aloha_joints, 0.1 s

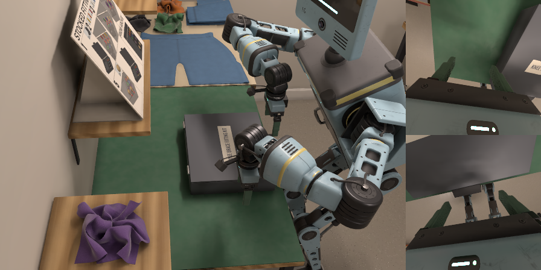R joints 129 14 -89 127 -78 85 -67, 296 -6 146, -4 1 -100, -1 -100 -1, 110. L joints 133 63 -97 114 98 -92 51, 459 313 156, 0 1 -100, -2 -100 -1, 80. Torso joints 378. Base. Camera 707 1115 1126, -10 -73 -67, -99 11 3
[2.329, 1.091, -1.701, 1.998, 1.704, -1.612, 0.886, 0.73, 2.258, 0.242, -1.559, 2.213, -1.368, 1.490, -1.163, 1.00, 0.378, 0.000, 0.000, 0.000]

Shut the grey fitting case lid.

[2.351, 1.089, -1.726, 1.998, 1.710, -1.602, 0.885, 0.73, 2.312, 0.355, -1.528, 2.270, -1.307, 1.518, -1.216, 1.00, 0.377, 0.000, 0.000, 0.000]
